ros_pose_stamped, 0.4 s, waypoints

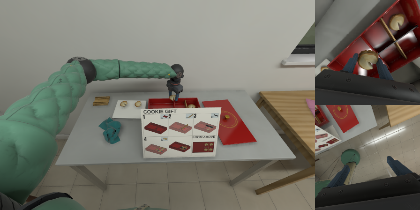R 414 -596 1386, 0 0 -100, 0 -100 0, 110. L 843 0 930, 0 0 -100, -69 -73 0, 54. Base. Head 9 46. Camera 141 7 1567, 69 11 -72, 15 -99 0
right_pose: {position: {x: 0.4141, y: -0.5957, z: 1.3858}, orientation: {x: -1.000, y: 0.000, z: 0.001, w: 0.001}}
right_gripper: {position: 0.1100}
left_pose: {position: {x: 0.8431, y: -0.0001, z: 0.9298}, orientation: {x: -0.929, y: 0.370, z: 0.002, w: 0.001}}
left_gripper: {position: 0.0544}
base: {forward: 0.0000, left: 0.0000, turn_left: 0.000}
head: {pan: 0.149, tilt: 0.798}

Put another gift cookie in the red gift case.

right_pose: {position: {x: 0.4143, y: -0.5961, z: 1.3854}, orientation: {x: -1.000, y: 0.000, z: 0.001, w: 0.001}}
left_pose: {position: {x: 0.8594, y: -0.0590, z: 0.9310}, orientation: {x: -0.931, y: 0.366, z: 0.001, w: -0.003}}
left_gripper: {position: 0.0518}
base: {forward: 0.0001, left: 0.0000, turn_left: 0.000}
head: {pan: 0.148, tilt: 0.798}
